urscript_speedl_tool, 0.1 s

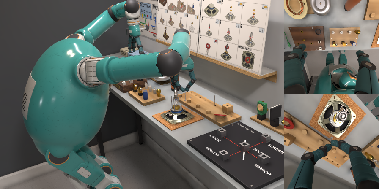R 133 588 1416, 0 100 0, -92 0 40, 18, tips 0 -8 145, 12 6 145, -12 49 146. L -78 484 1701, -1 100 0, 37 0 -93, 126, tips 0 75 145, 12 -74 147, -12 -74 147. Base. Camera 1527, -4 39 92, 99 10 0

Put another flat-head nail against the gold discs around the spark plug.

speedl(in_tool([0.074, 0.095, -0.007, 0.02, -0.03, -0.72]), a=5) # right
rq_move(221) # right
set_thumb([0.000, 0.000, 0.000]) # right
set_index([0.000, 0.000, 0.000]) # right
set_middle([0.000, 0.000, 0.000]) # right
speedl(in_tool([0.000, 0.000, 0.000, 0.00, 0.00, 0.00]), a=5) # left
rq_move(0) # left
set_thumb([0.000, 0.000, 0.000]) # left
set_index([0.000, 0.000, 0.000]) # left
set_middle([0.000, 0.000, 0.000]) # left
set_base([0.000, 0.000, 0.00])
